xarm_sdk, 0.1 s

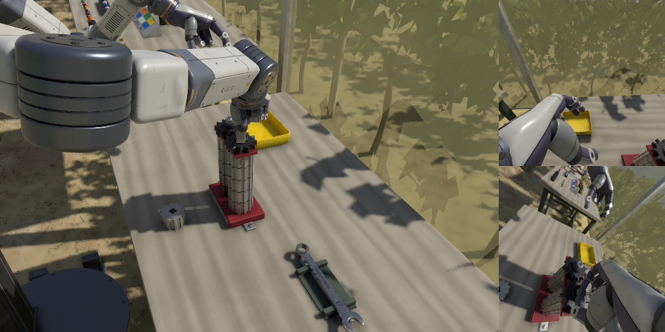R 543 -229 219, 0 -1 -100, 40 92 -1, 5, tips 19 32 106, 18 60 108, 7 45 62, -10 43 55, -22 42 51. L 574 40 292, 15 -56 -82, -97 -26 0, 72, tips 15 -3 124, 24 -90 125, 6 -90 125, -10 -40 66, -21 -39 60. Base. Camera 274 -877 677, 32 73 -61, 92 -40 1
right.set_servo_cartesian([543.4, -228.9, 219.0, -179.7, 0.2, 156.2])
right.set_gripper_position(47)
right.move_thumb(18.6, 32.1, 106.4)
right.move_index(18.0, 59.9, 107.9)
right.move_middle(6.7, 44.9, 62.4)
right.move_ring(-9.9, 43.4, 55.4)
right.move_little(-21.8, 41.5, 50.6)
left.set_servo_cartesian([573.6, 40.1, 292.4, 179.9, -35.1, -75.0])
left.set_gripper_position(638)
left.move_thumb(15.0, -3.3, 124.3)
left.move_index(23.8, -90.3, 125.4)
left.move_middle(6.0, -90.4, 125.4)
left.move_ring(-9.8, -40.0, 66.3)
left.move_little(-20.7, -38.8, 59.7)
base.move(0.0, 0.0, 0.0)

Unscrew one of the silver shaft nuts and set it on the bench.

right.set_servo_cartesian([543.6, -227.6, 218.1, -179.7, -0.1, 181.3])
right.set_gripper_position(0)
right.move_thumb(18.3, 38.0, 103.4)
right.move_index(19.7, 52.5, 104.2)
right.move_middle(6.8, 45.0, 62.3)
right.move_ring(-10.2, 42.8, 55.5)
right.move_little(-21.2, 41.1, 51.4)
left.set_servo_cartesian([574.2, 40.3, 291.7, 179.8, -35.1, -75.0])
left.move_thumb(15.1, -3.0, 124.3)
left.move_index(23.8, -90.5, 125.4)
left.move_middle(6.0, -89.4, 125.3)
left.move_ring(-9.8, -40.1, 65.5)
left.move_little(-20.4, -38.8, 59.8)
base.move(0.0, 0.1, 0.0)
